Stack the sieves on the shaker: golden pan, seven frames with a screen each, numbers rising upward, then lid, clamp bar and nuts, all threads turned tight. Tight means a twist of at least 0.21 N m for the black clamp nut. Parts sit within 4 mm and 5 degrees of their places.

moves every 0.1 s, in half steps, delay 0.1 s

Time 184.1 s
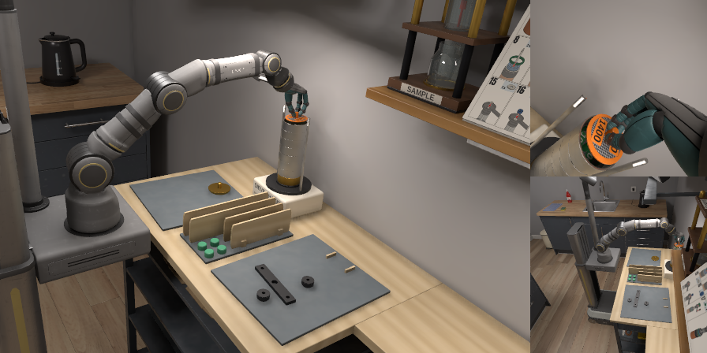C526 R540624624513599509582484555004t513530604i520545606m505547605e451596558

R497504497
R497512497
R497520497
R499526498
R499530498
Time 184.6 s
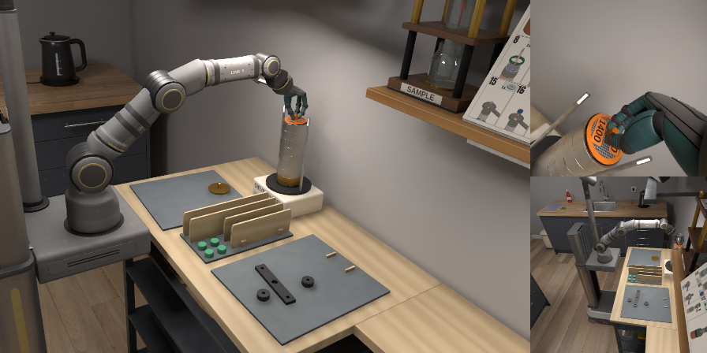C526 R539627624513599509582484555004t513530604i520545606m505547605e450595557

R500528500
R500524500
R501516502
R502510499
R502504499
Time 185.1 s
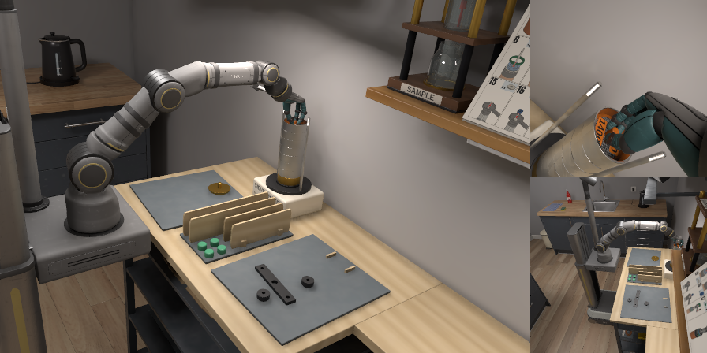C526 R539632624513599509582484555004t513530604i520545606m505547605e450594557

hold
Rt501507498
hold
Rt500505499i499497499m500498499
R500498500t500502500i500499500m500499500
Rt500499500i500501500m500501500
Ri500501500m500501500
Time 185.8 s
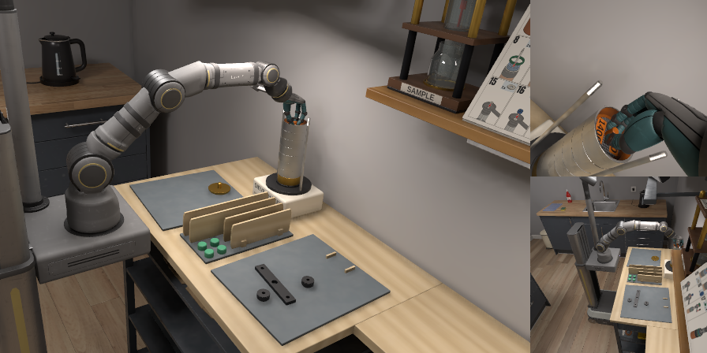C526 R539632624513599509582484555005t513529605i520546606m505548605e450594557

R502496499t500498500i500502500m500502500
R502494499t500498500i500503500m500502500
R502488499t500494500i500507500m500506500
R500474500t500489500i500513500m500511500
R497462500t500490500i500513500m500511500
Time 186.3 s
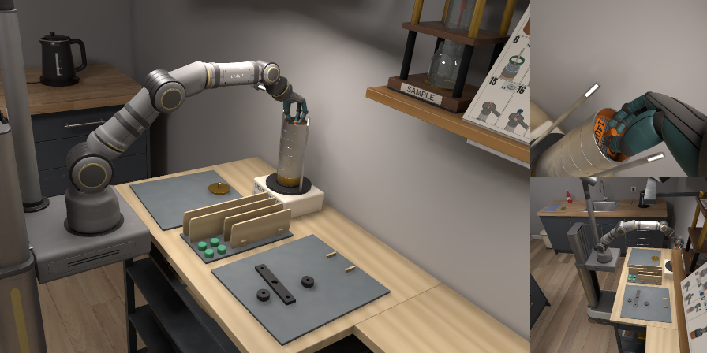C526 R539631624513599509582484555015t512524604i520551606m505553605e450594557

R484456500m500508500
R465460498
R430482501
R400510503
R387548509502502499500
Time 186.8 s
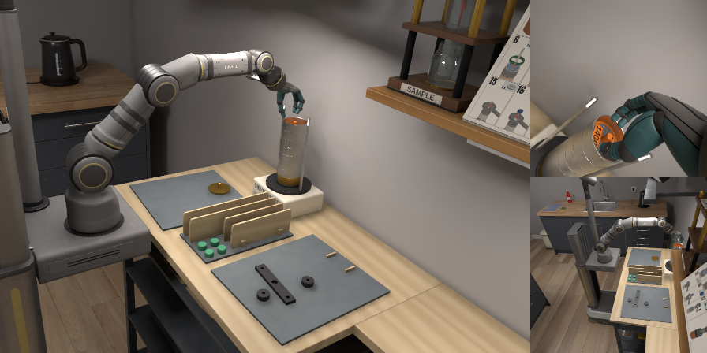C526 R532624624514599509582484555034t512516604i520562606m505562605e446591556

R388576513
R399600517502502499500
R409612519
R415618520
R417618520500502500500
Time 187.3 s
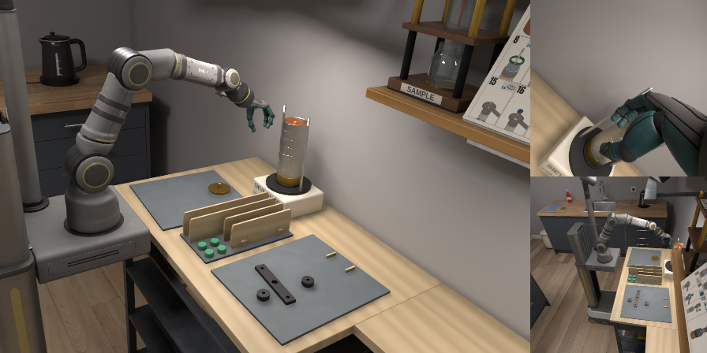C526 R511642628515598510582482554034t512516604i520562606m505563605e431581553

R417618520502502499500
R419618522e463508552
R422614522502502499500e455516564
R426608521
R432600516e441530576
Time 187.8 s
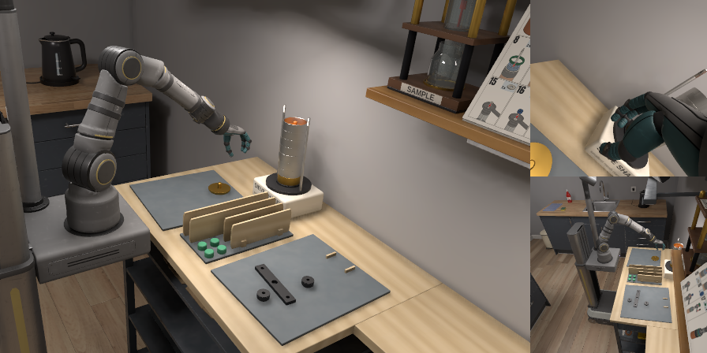C526 R494666632516598510583481552034t512516604i520562606m505563605e423582561

R441594513502502499500
R448588513
R462576511
R475560508
R487538503503500500500
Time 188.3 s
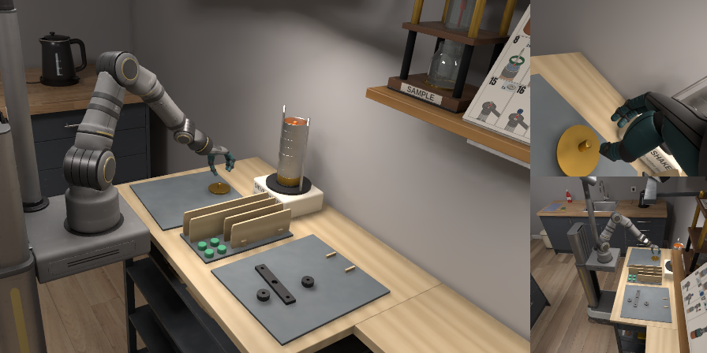C526 R483685635517598510583480552034t512516604i520562606m505563605e418587573

hold
hold
hold
hold
R504508499t500504500i500495499m500497500
R506516500t500506500i500493499m500495500
